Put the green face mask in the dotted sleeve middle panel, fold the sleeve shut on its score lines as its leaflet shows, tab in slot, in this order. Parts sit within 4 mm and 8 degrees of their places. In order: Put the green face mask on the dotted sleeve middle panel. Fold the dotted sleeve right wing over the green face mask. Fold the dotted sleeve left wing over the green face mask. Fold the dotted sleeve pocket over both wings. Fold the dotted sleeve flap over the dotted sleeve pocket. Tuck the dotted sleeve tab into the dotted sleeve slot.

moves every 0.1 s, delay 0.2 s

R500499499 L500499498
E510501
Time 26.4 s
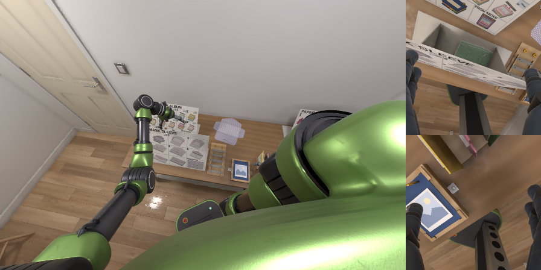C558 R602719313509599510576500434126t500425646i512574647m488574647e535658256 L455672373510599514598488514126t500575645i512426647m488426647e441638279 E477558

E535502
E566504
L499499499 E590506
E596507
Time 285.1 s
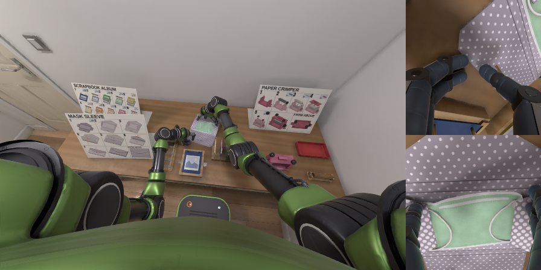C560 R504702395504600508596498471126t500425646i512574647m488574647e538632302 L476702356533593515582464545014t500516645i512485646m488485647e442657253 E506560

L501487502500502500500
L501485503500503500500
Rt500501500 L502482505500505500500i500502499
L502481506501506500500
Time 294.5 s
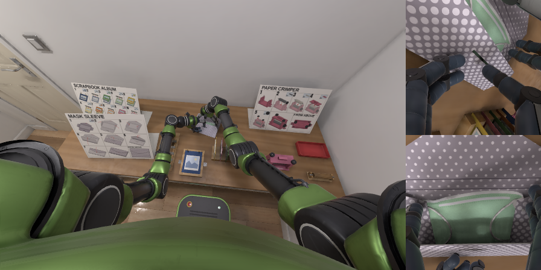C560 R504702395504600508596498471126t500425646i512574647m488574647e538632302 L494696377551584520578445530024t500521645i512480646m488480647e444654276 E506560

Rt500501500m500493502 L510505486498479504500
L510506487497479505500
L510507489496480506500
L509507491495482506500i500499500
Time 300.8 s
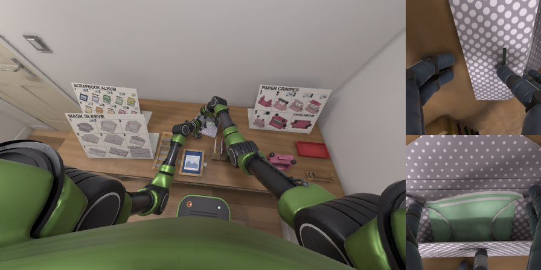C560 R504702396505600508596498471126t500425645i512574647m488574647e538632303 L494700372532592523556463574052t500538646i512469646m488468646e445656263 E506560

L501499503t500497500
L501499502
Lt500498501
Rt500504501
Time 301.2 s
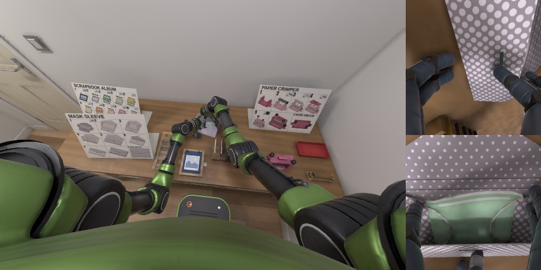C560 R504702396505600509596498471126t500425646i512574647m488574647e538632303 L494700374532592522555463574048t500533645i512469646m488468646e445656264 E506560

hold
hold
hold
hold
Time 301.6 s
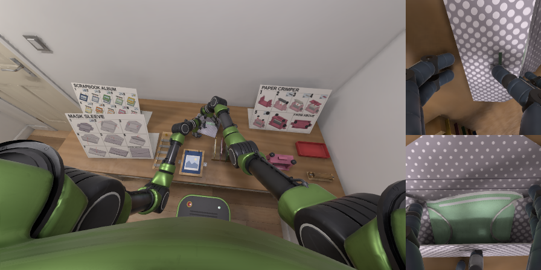C560 R504702396505600509596498471126t500425645i512574647m488574647e538632303 L494700374532592522555463574046t500532646i512469646m488468646e445656264 E506560

Lt500501500
hold
Rt500503501
L501499501
L501498502499499500500
L502498503
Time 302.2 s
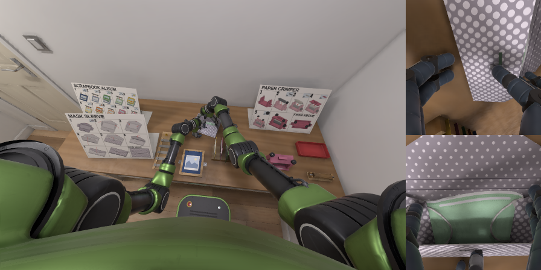C560 R504702396505600509596498471126t500425645i512574647m488574647e538632303 L494700374532592522555463574046t500532646i512469646m488468646e445656264 E506560

L502497504499500501500
L502498504t500502500
L502498504499500501500
Rt500503502 L502499503499500501500
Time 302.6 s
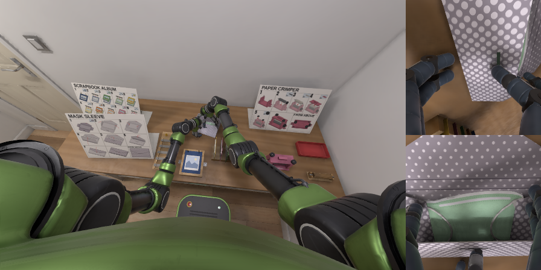C560 R504702396505600509596498471126t500425645i512574647m488574647e538632303 L494699374532592522555463575046t500531646i512469646m488468646e446656265 E506560

L502500503499500501500
L502500503499500501500
Rm500492502 L502500503499500501500
L501500502
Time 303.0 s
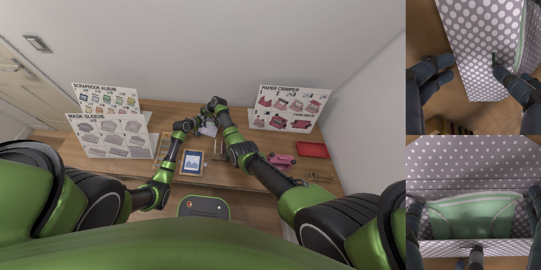C560 R504702396505600508596498471126t500425646i512574647m488574647e538632303 L495699376531593521556465575047t500533646i512469646m488468646e446655267 E506560

hold
hold
Rt500503501m500493503
hold
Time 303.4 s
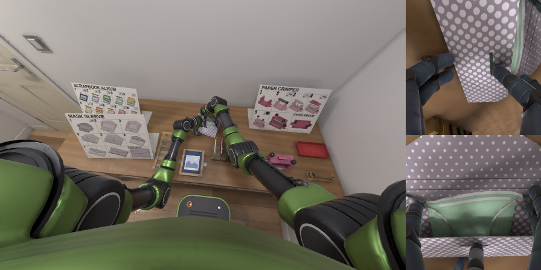C560 R504702396505600509596498471126t500425646i512574647m488573646e538632303 L495699377530593520556466576047t500533646i512469646m488468646e447655268 E506560

hold
Rt500503501
hold
Lt500499500
L500501497503500502500
Rt500503501m500493503 L499504493507500504500
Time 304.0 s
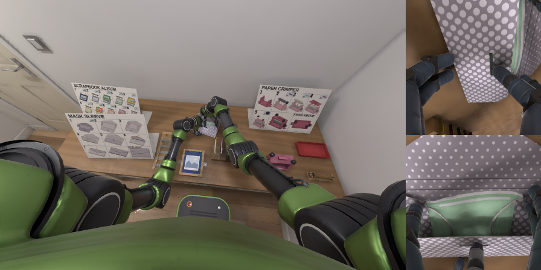C560 R504702396505600509596498471126t500425646i512574647m488574647e538632303 L495699377530593520556466576048t500533646i512469646m488468646e447655269 E506560

L498505490507500505500
L498504491505500505500
Rm500494503 L498503494502500503500
L500504497500500502500
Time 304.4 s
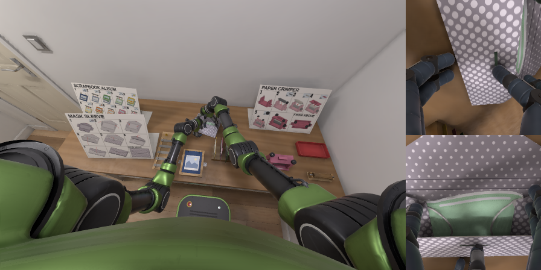C560 R504702396505600509596498471126t500425645i512574647m488574647e538632303 L494700375527593525557464574047t500533646i512469646m488468646e446656265 E506560

Rm500494502 L501503500
L501502502
L501502502
Rt500502501
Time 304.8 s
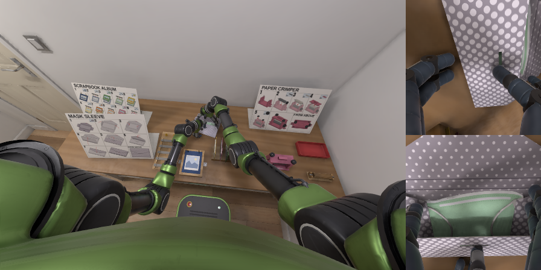C560 R504702396505600508596498471126t500425645i512574647m488574647e538632303 L494701374525593526558464573047t500533646i512469646m488468646e446656264 E506560

hold
hold
Li500499501
hold
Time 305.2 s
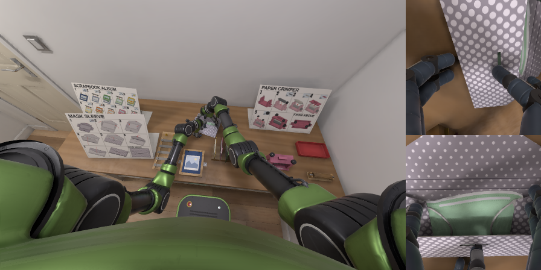C560 R504702396505600509596498471126t500425645i512574647m488573647e538632303 L494701375525593526558464573046t500532645i512469646m488468646e446656264 E506560

Rm500495501
L501502501
L502501502499500500500t500501500
L502501503
L502502504499500500500
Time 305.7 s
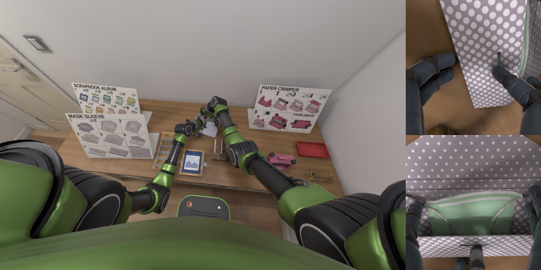C560 R504702396505600509596498471126t500425645i512574647m488573646e538632303 L494701375524593526558464573046t500532645i512469647m488468646e446656265 E506560

Rm500495502 L502502505499500501500i500498500
L502502505499500501500t500503500
L502502506498500502500i500498501
Rm500496503 L502502505497500503500i500498501
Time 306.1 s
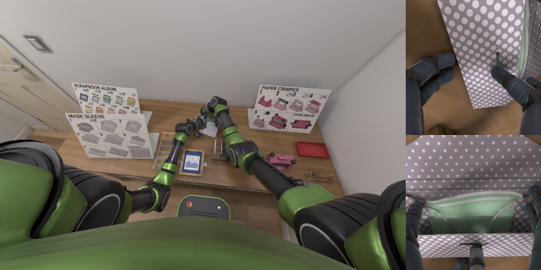C560 R504702396505600509596498471126t500425645i512574647m488573646e538632303 L495701376524594525558466574045t500531645i512469646m488468646e446656266 E506560

L502502505496500503500t500505501
L502502505496500503500t500506501
L502502504497500502500t500507501
Rm500496501 Lt500507501
